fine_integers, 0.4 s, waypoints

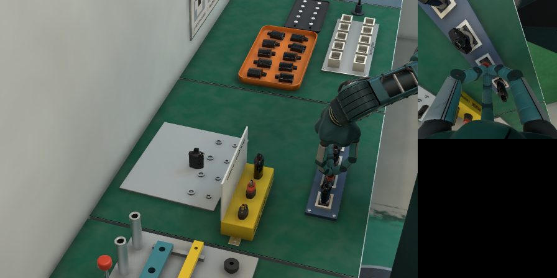R 117 176 52, 0 0 -100, -96 26 0, 3, tips 0 -10 152, 8 4 153, -9 5 152. Base. Camera -737 895 979, 71 -34 -62, -43 -90 0
11657,17648,5154,19061,-24942,-6,283,0,-971,15222,772,446,15258,-911,526,15230,0,0,0

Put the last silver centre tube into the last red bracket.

11655,17628,5157,19058,-24942,-1,331,0,-1082,15218,875,448,15260,-1025,534,15232,12,-3,5
